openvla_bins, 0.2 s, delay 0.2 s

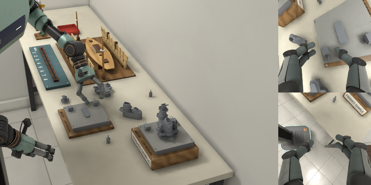R -332 211 1391, 37 44 82, 91 -1 -41, 57, tips 0 -38 145, 12 37 147, -12 37 147. L -201 26 1830, 36 93 2, -92 36 15, 51, tips 0 36 146, 12 -33 146, -12 -32 147. Base. Camera 1041, 1 -86 -52

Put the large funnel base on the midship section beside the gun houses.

128 128 128 128 128 128 116 128 128 128 128 128 128 128 128 128 128 123 131 143 145 132 206 128 128 128 128 128 128 128 128 128 128 128 128
